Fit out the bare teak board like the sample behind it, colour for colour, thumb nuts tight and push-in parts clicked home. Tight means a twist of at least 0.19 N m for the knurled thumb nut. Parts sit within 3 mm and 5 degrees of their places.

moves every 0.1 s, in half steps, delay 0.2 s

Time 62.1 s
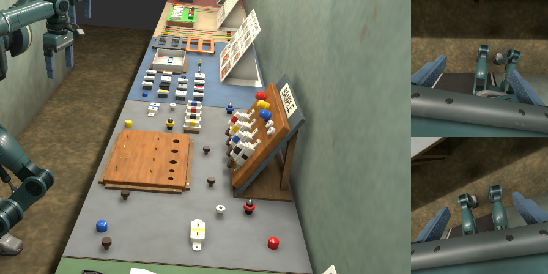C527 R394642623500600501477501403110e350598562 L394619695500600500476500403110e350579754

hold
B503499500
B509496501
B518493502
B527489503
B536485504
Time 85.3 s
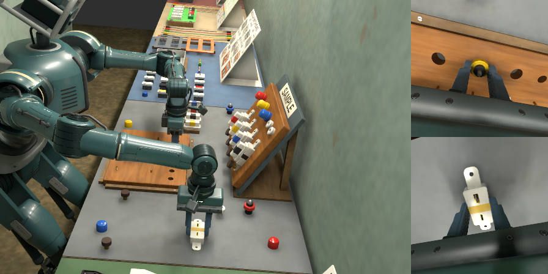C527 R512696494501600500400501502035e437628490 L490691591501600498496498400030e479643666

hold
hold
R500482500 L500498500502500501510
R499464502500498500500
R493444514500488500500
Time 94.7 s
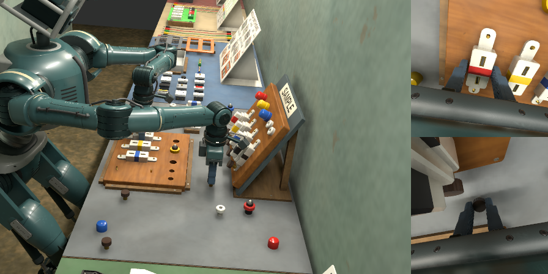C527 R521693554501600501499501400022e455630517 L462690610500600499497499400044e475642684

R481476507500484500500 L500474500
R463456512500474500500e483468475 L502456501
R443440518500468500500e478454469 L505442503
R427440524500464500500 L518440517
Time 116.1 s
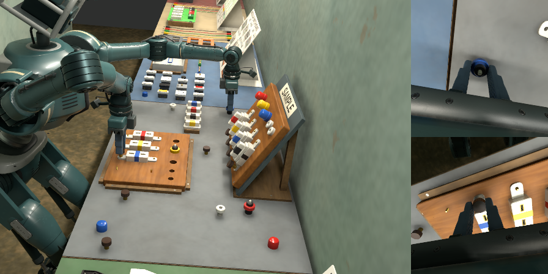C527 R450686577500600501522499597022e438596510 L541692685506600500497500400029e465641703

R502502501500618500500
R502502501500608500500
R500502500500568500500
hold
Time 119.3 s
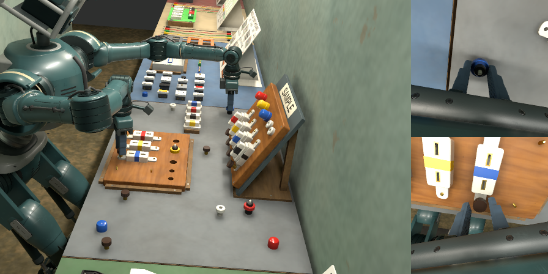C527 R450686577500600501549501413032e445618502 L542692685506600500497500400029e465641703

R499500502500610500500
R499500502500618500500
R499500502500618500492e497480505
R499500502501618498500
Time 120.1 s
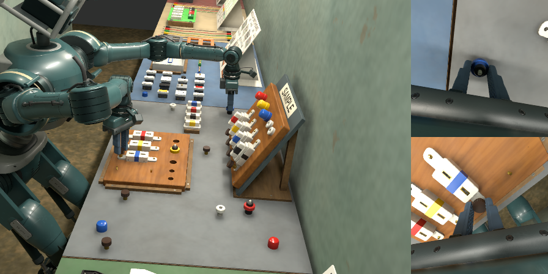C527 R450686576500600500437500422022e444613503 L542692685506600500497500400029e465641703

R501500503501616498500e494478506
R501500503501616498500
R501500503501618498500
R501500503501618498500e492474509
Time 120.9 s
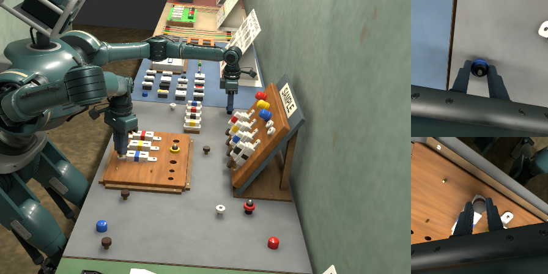C527 R450686576499600501438499579022e441603506 L542692685506600500497500400029e465641703

R502500501499618497500
R502500501501620498500e487466520
R502500501500620500500
R499500502500618500500
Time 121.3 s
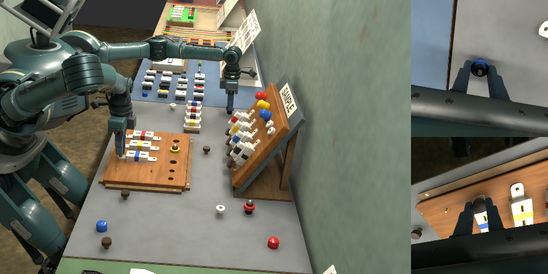C527 R450686577500600501522499598022e439597509 L542692685506600500497500400029e465641703

R502500501500620500500
R502500501502614501500e482464527
R500500500501572498500
R500498500501526498500
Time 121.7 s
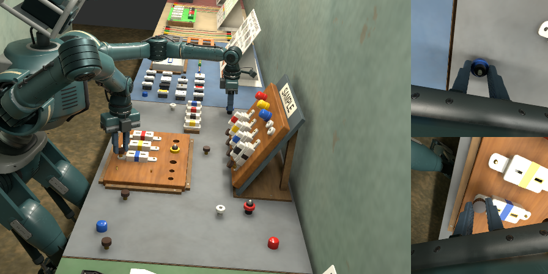C527 R450686577500600500589500545022e436590514 L542692685506600500497500400029e465641703

hold
hold
R500498500500500500504
hold
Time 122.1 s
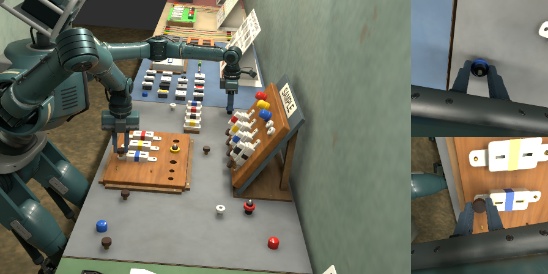C527 R450686577500600501599499514022e434586517 L542692685506600500497500400029e465641703

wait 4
R500496500500450500510
R500496500500400500500
R500498500498384499500
R500500500498382499500
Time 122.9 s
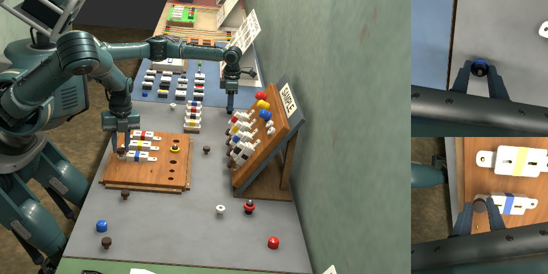C527 R450685577500600501592499539030e435588515 L542692685506600500497500400029e465641703

R498500499499382502500
R500500500499384502500e511528483
R500500500500384500500
R500500500498382499500
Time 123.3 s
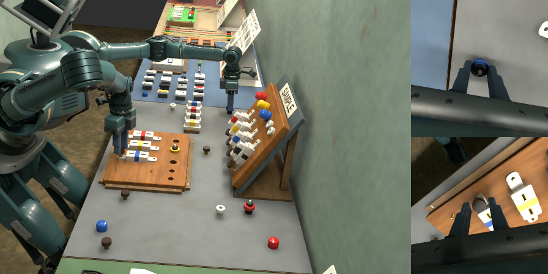C527 R450685577500600501527499596032e438596510 L542692685506600500497500400029e465641703

R500502500500382500500e509524489
R500502500500398500481
R500500500500482500500
R499500502500572500500
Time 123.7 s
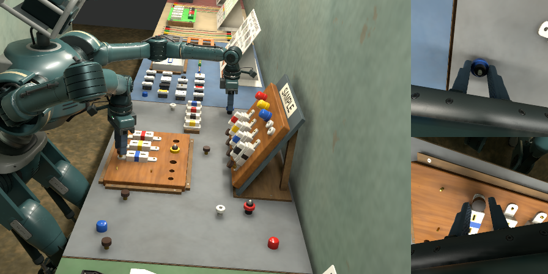C527 R450685577500600501443499582032e441602507 L542692685506600500497500400029e465641703

R499500502500612500500
R497500501500620500500e488468514
R497500501501622498500
R499500502501622498500
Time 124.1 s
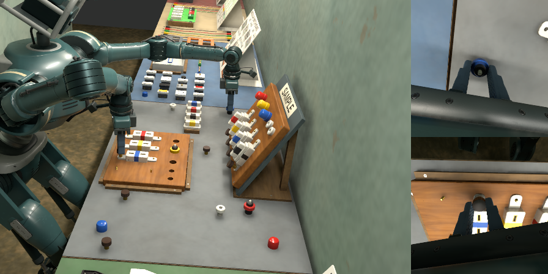C527 R450685577500600500488500599022e440601508 L542692685506600500497500400029e465641703

R502498501502622501500e487466520
R502498501500620500500
R502498501500620500500
R502498501501614498500
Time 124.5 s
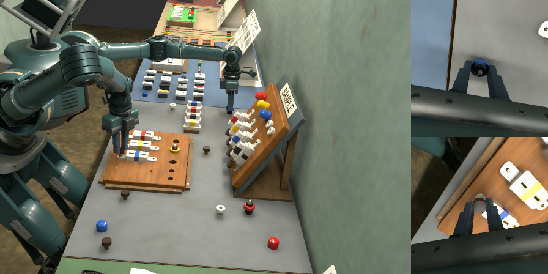C527 R450686577500600501570499572022e437593511 L542692685506600500497500400029e465641703

R500498500501572498500
hold
hold
hold
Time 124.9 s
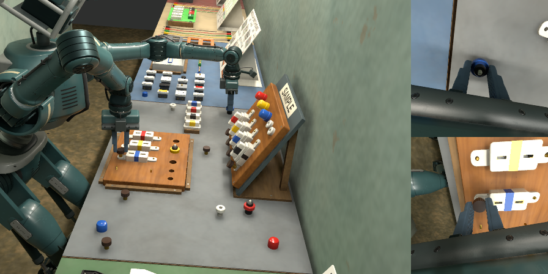C527 R450685577500600500599499516022e435587516 L542692685506600500497500400029e465641703

R500498500500502500510
hold
hold
hold
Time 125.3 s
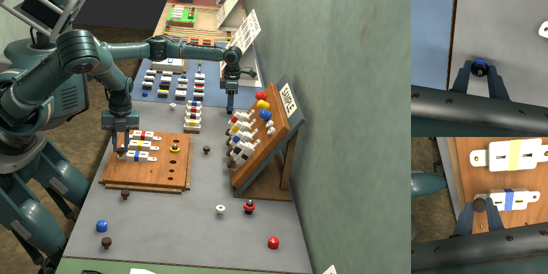C527 R450685577500600501599499515027e435587516 L542692685506600500497500400029e465641703

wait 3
R500502500
hold
R500502500
hold
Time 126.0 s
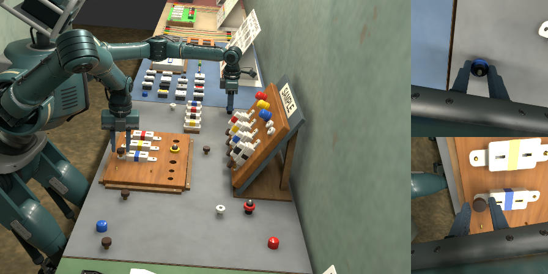C527 R450685577501600501599499515032e435587516 L542692685506600500497500400029e465641703

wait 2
R500488500 L500484500
R499474497500498500500 L499466497
R501468484500484500500 L494446484
R503470466500464500500 L485438468
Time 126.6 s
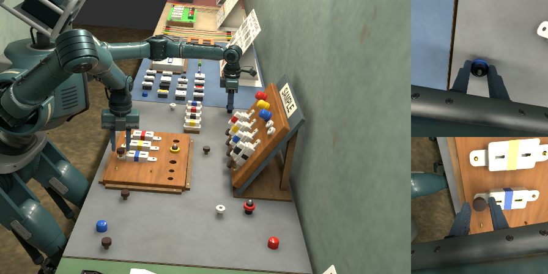C527 R450684577500600500599500515032e434587516 L542689685506600500497500400029e465641703

R503480437500436500500 L472444444
R505492412500412500508 L463460421e497484501
R505500401497398501500e446554400 L458478408e501488498
R505502398497394501500e445578402 L456492407
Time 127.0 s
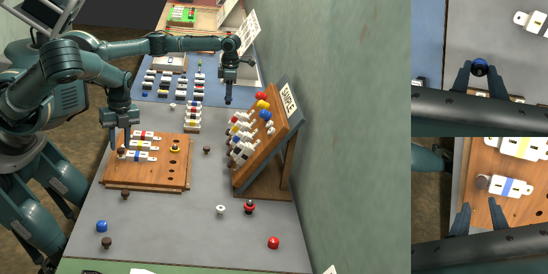C527 R451678566501600501587499549032e428590504 L537677675506600500497500400029e465637703

R505502401498396499500e442612399 L458502408
R507502399500398500500e436620415 L459504409
R507500399497400501500e430590439 L458500410
R504500402497402501500 L459500413
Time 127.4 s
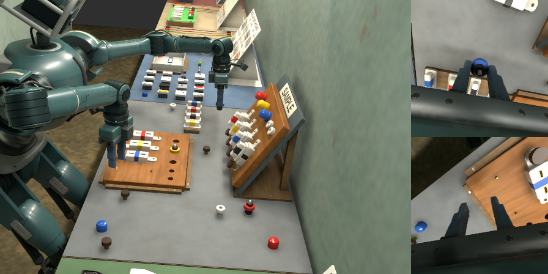C527 R452678544501600501527499596040e416608481 L528676655506600500497500400029e466635702

R505500405498402499500 L460500416
R504500407498402499500 L461500414
R504500407497404501500 L461500414
R507500406497404501500 L462500415e519496457
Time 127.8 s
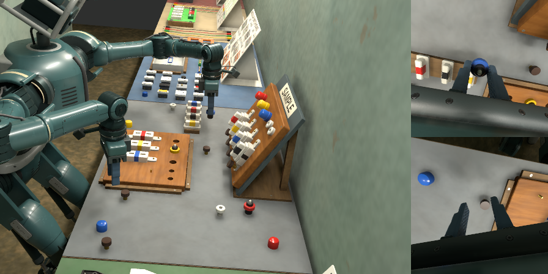C527 R454678522501600501454500589040e400624471 L518676635506600500497500400029e470636695

R506502408499402502500 L462500415e518494454
R504504407500402500500 L461500414e518494447
R504510407500402500500 L461502414
R506518408498402499500 L459500413
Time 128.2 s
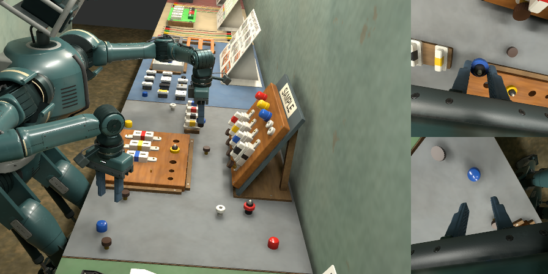C527 R455679501500600500406500535040e388630468 L510675616506600499497499400029e475635685

R505524412498406499500 L458498410
R505522431497426501500 L458500410
R504516454497450501500 L458502408
R502508479500474500500 L458510408e502494425
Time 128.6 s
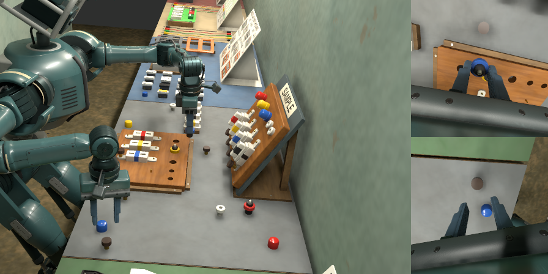C527 R456683481500600500406501466040e382635468 L500676597505600499497500400029e478635671

L461520414
L471530435
L481538459
L490530482
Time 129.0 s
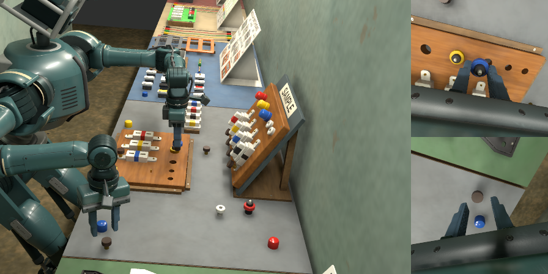C527 R456685477500600500413500451040e381636468 L491679577505600499497500400029e479634653

L496518495
L500510500
hold
hold
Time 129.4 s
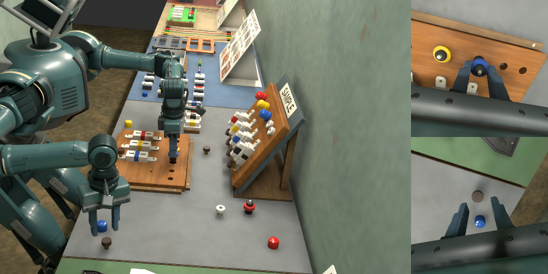C527 R456684477500600500413500451040e381636468 L489684574505600499497499400029e479638649

L500498500
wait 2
R506524499 L500504500
R508544498 L499510502499502502500
R504540498 L499516502
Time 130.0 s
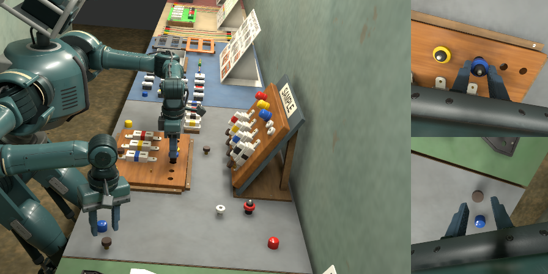C527 R457685477501600500413500451040e381636468 L490685574505600499497499400029e479638649

R501524498498502499500 L500518500
R500510500 L500512500
R500502500500500500500
hold
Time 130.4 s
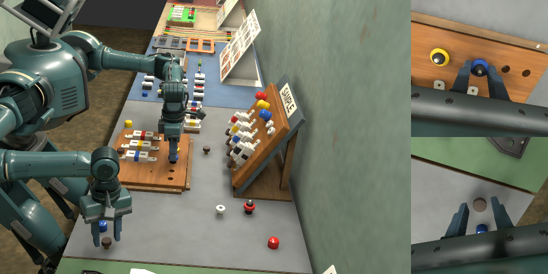C527 R457692477501600499412500452040e382636468 L490687574504600498496499400029e479640649

hold
R500500500500500500460 L500520500
L500534500
L500538500
L500538500
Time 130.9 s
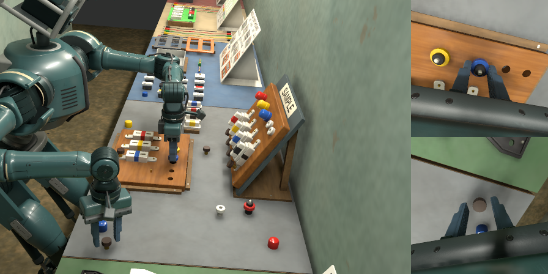C527 R457692477501600499412500452038e382636468 L490688574504600498496499400029e479640649

L502540501
L502534501
L500516500
L499504502
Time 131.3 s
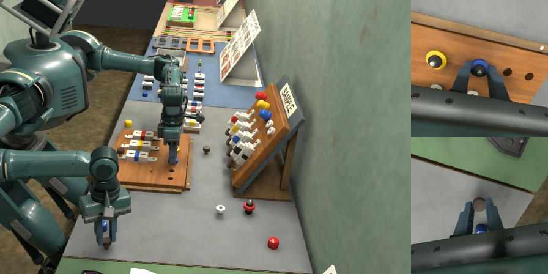C527 R457692477501600499412500452022e382636468 L490691574505600498496498400030e479642649

L499500502
L499496502
hold
hold
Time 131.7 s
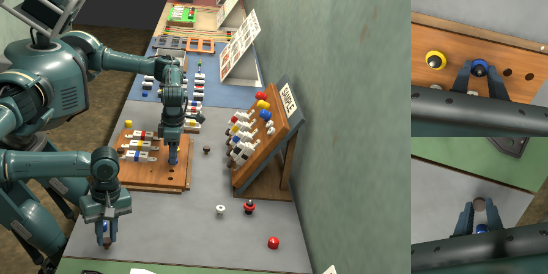C527 R457692477500600499412500452022e382636468 L490691574505600498496498400029e479642649

R500486500 L500496500500498500510
R501466503500498500500
R499446516500494500500
R497436534500486500500
R496434560500470500500e514478504
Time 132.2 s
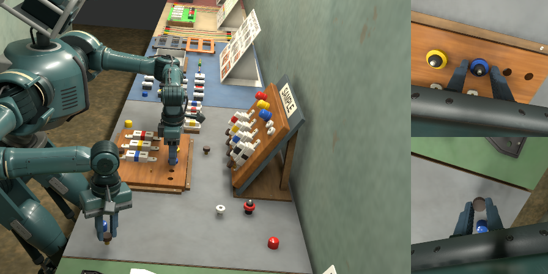C527 R457687477501600499413500451022e382636468 L490690574505600498497498400039e479642649

R497442584500456500500 L499498502
R497464596500448500500 L499486502
R495488599502440501500 L502468501
R496498598502438501500 L501452503
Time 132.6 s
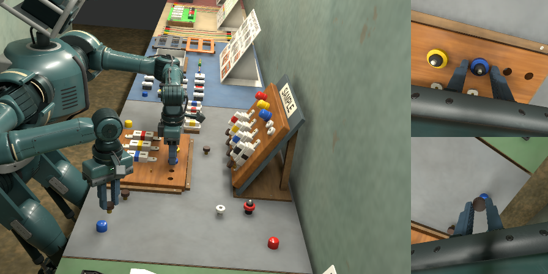C527 R457674492501600499429500430022e385632468 L489690574504600498497498400039e479641650

R496500598502438501500 L500444512
R495502599500436500500 L498458539501500498500e503472535
R495502599500438500500 L497476567501502496540
R496500600502438501500e565464521 L498490590499502494540
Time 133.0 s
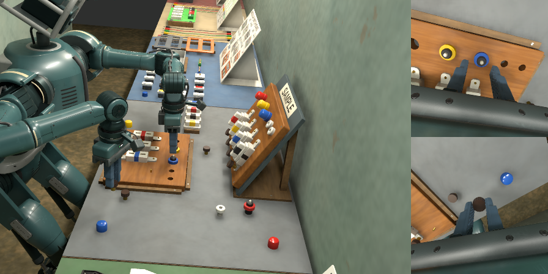C527 R455673514501600500469500405022e393627469 L490679576505600498497498400039e479637650

R497500599502438501500e571460530 L502498602500500493540
R497500599500438500500 L508500608500502493535
R495500599500438500500 L515500608500502493500
R496500598502438501500 L523500606501502491500
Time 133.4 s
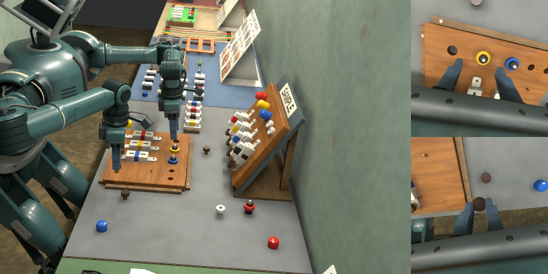C527 R454673537500600500517500401022e408620474 L489677597510599498496498400063e479635669

R496500598502438501500e580474557 L531500602501502491500
R495500599501438498500e579474566 L543500598500502493500
R496500598501438498500e576480574 L557500592500502493500
R497502599502438501500e574488580 L569500584501502491500
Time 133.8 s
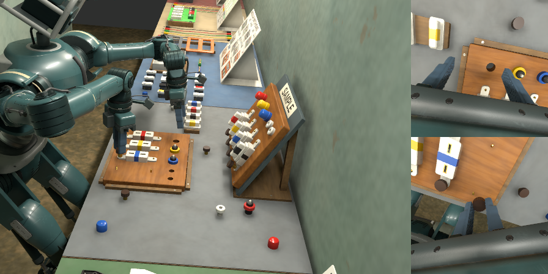C527 R452673559500600500561500421022e426613485 L495677620517598497494498400084e472637691

R496502598502438501500e568494586 L579500576501500491500
R495510595500444500500e562500588 L589500565501500491500
R497520589500452500500e554506586 L595500553499502490500
R498530568502466501500 L601500540499502490500
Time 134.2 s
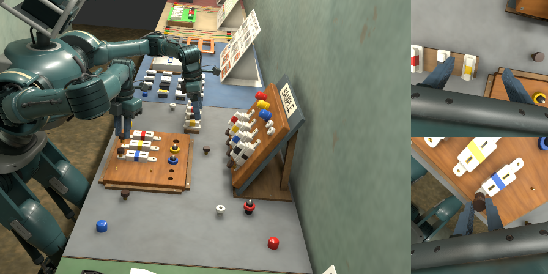C527 R451674581500600501591500458022e443610503 L512677638523597497493499400084e464637704

R498536544503480499500 L605500533501502491500
R500532519501492498500 L608502521501502491500e523498462
R501520503 L608508514499502490500e528498454
R501508498 L608518507499502490500e533502443
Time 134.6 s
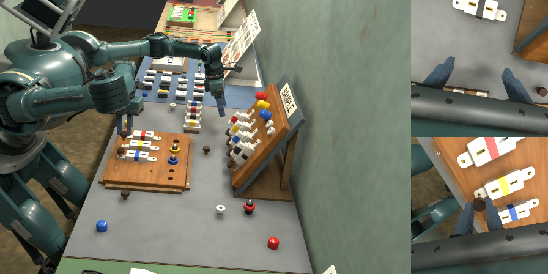C527 R450681594500600501598501480022e452613519 L534677647529596497491499400084e465638703

R500502500 L603526500498502492500e534504434
R500500500 L579522497500500493500
L548514496
L522508495
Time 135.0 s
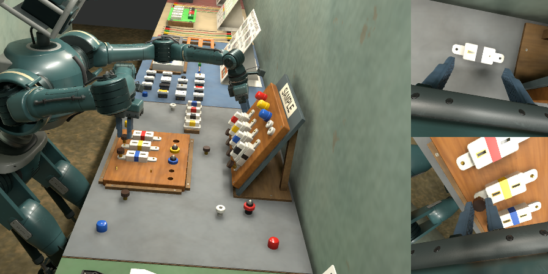C527 R450682595500600501598500479022e453614520 L557682649535594496490499400084e472638691

L508502496
hold
hold
hold
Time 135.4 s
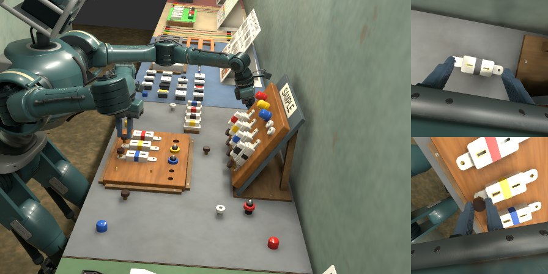C527 R450682595500600501598500479022e453614519 L561683649536593496490500400084e475639684

hold
R501504498502500501500 L498518499
R499508497 L497536501
R499512497502500501500 L497546501
R500512500503508499500 L498542499
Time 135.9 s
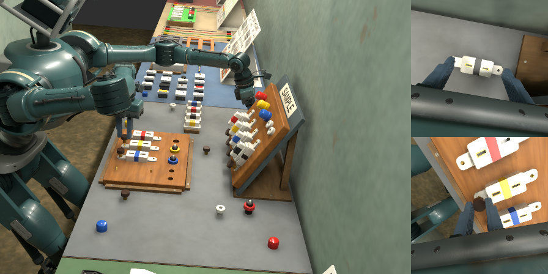C527 R450683594500600502598501479022e453614519 L561684648536593496490500400084e475639685

R500506500500550500500 L500530500
R500502500500594500500e495478508 L500518500498500499460
R500502500500614500500 L500508500498500499460
R500502500500616500500 L500502500500500500460
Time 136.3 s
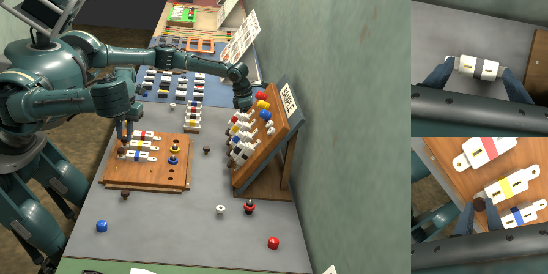C527 R450684594500600502593501464022e453615519 L561693648536593496491500400084e474644685

R500502500500618500500e494474513 L500500500500500500460
R499502502500618500500 L500500500500500500490
R499502502500618500500e491472513 L500500500500500500490
R499502502500618500500 L500500500500500500490
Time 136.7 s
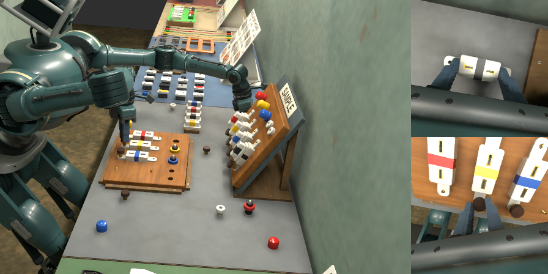C527 R450684594501600502532501405022e451609520 L561694648536593495490499400068e474644686

R501502503500616500500e490470515
R501502503500616500500
R501502503500618500500e489470517
R502502501502618501500
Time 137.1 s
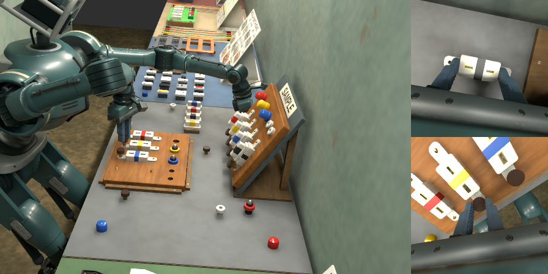C527 R450684594501600500446501416022e449603523 L561694648536593495490499400068e474644686

R502502501502618501500e483466518
R502502501500618500500
R502502501500616500500
R502502501500616500500
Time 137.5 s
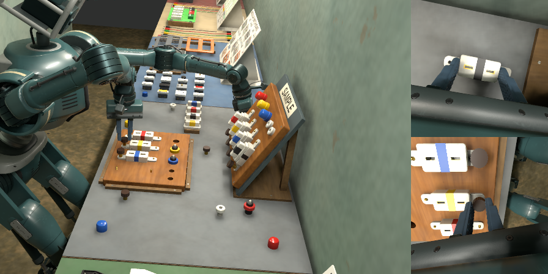C527 R450685594500600500400500490022e446596527 L561694648536593495490499400068e474644686

R502502501500618500500e477462528
R502502501500618500500
R502502501500618500500
R502502501500618500500
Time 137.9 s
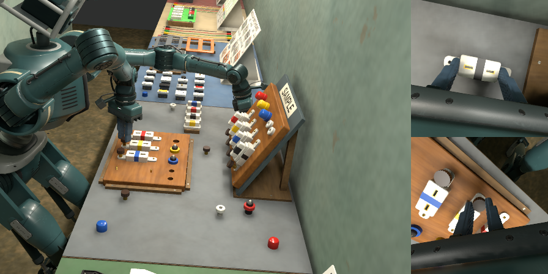C527 R450685594499600500430499571022e442588531 L561694648536593495490499400068e474644686

R502502501500618500500e465462542
R500502500500616500500
R500502500500616500500
R500502500500618500500
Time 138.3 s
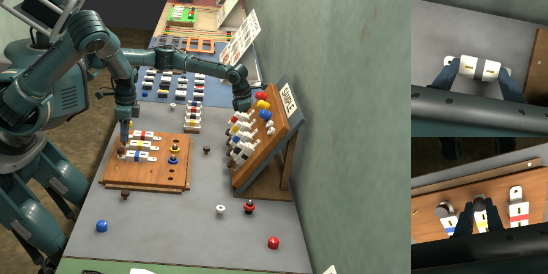C527 R450685594499600501512499599022e435580538 L561694648536593495490499400068e474644686

R499502502500618500500
R499502502500610500500
R499502502500568500500
hold
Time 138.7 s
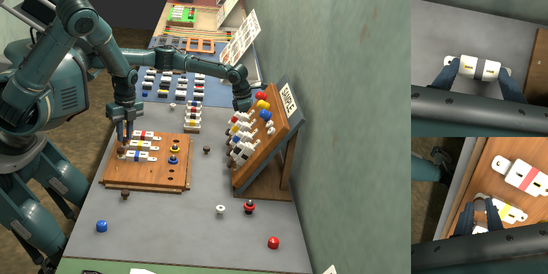C527 R450685594499600502585500552022e426573549 L561694648536593495490499400068e474644686

R502502501500502500500
hold
R500502500500490500511
R499502502498448499500
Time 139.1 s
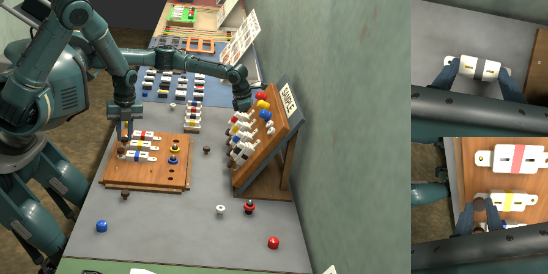C527 R450685594500600502597500524022e423572553 L561694648536593495490499400068e474644686

R499502502498404499500
R502500501498386499500
R500500500498382499500
R500500500500382500500
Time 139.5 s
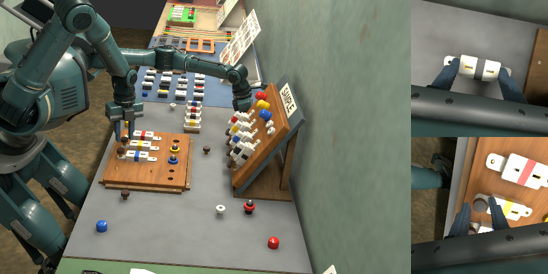C527 R450685594500600501581500558033e427573549 L561694648536593495490499400068e474644686

R500500500500384500500
R500500500500384500500
R500500500500384500500
R500500500500384500500
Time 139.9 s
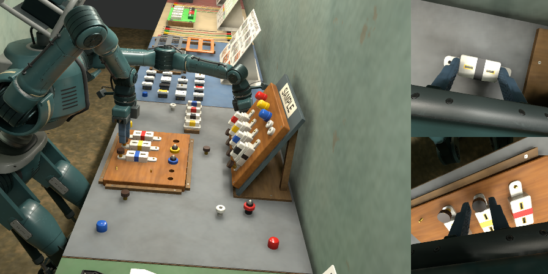C527 R450685594500600501505499600033e435580539 L561694648536593495490499400068e474644686

R500500500500382500500e526536472
R500502500500382500500
R500502500500384500500
R500500500500384500500e519536479
